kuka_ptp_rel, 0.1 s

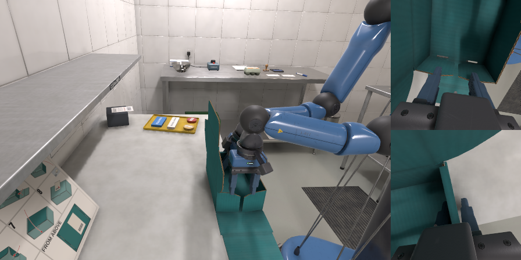R joints -14 17 75 -14 -71 17, 613 -137 878, 40 -14 -91, -5 -99 13, 21. L joints -14 31 68 0 -98 -77, 603 88 939, 2 0 -100, -100 1 -2, 53. Torso joints 777. Base. Camera 809 613 1387, -10 -90 -43, -99 10 3

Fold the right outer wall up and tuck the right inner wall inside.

R: PTP_REL {A1 1.54, A2 -0.51, A3 1.42, A4 4.17, A5 0.01, A6 -2.77}
R: GRIP(20.2)
L: GRIP(54.6)
